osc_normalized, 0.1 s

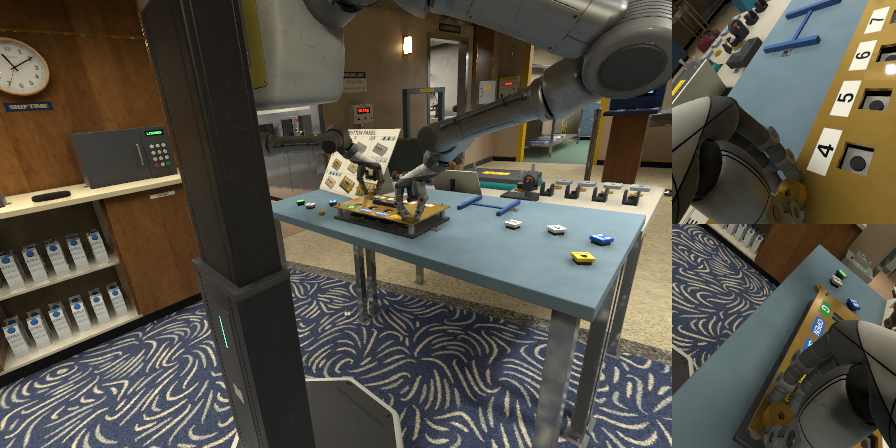R 339 -119 912, -1 -2 -100, -6 100 -1, 16, tips 16 34 134, 25 67 135, 5 65 134, -11 44 63. L 498 175 913, 0 2 -100, -78 62 1, 15, tips 16 -34 134, 26 -65 135, 6 -66 134, -11 -45 63. Base. Camera -352 -622 1196, 61 72 -33, 74 -66 -9

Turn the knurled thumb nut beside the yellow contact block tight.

[0.005, 0.006, 0.002, 0.004, -0.004, -0.330, 0.98, 0.000, 0.000, 0.000, 0.000, 0.000, 0.000, 0.000, 0.000, 0.000, 0.000, 0.005, -0.006, 0.000, 0.006, 0.001, -0.001, 0.009, -0.324, 0.99, 0.000, 0.000, 0.000, 0.000, 0.000, 0.000, 0.000, 0.000, 0.000, 0.000, 0.000, 0.000, 0.000, 0.000, 0.000]
